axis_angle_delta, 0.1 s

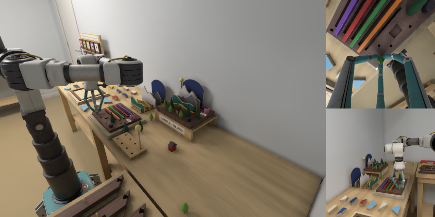R 293 -62 63, -1 2 -100, -98 -20 1, 16, tips 0 -14 199, 11 7 199, -14 8 199. Base. Camera 31 -996 554, 56 67 -48, 76 -65 -2

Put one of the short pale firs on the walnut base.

position: -0.1 0.0 -0.7; gripper: 0.1; thumb: 0.0 1.5 -0.5; index: -2.1 -1.2 -1.0; middle: 2.2 -1.1 -0.9
base: 0.0 0.0 0.0
